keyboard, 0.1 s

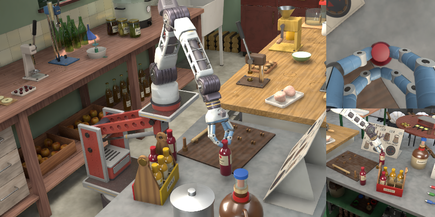R 175 937 1529, 16 89 -43, -94 0 -35, 17, tips 18 -16 146, 18 17 146, -18 5 142, -18 -5 142. Base. Camera 1110, -4 44 90, 100 8 0

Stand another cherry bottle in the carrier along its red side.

> a14 r14 s1 e1 x15
